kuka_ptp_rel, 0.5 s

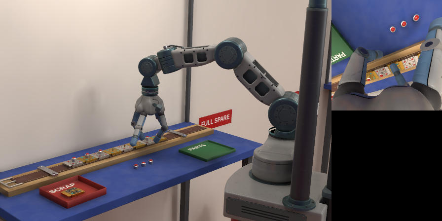R joints 83 -92 40 70 0 69 6, 554 -86 73, 0 0 -100, 100 5 0, 35, tips 0 -27 157, 123 0 139, 0 26 157, -123 0 139. Torso joints 553. Base. Camera -378 1567 703, 45 -85 -27, -88 -47 2

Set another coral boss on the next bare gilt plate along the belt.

PTP_REL {A1 4.62, A2 -12.18, A3 -0.66, A4 7.01, A5 0.01, A6 -6.36, A7 11.87}
GRIP(34.8)
SET_torso({t1 3.7})
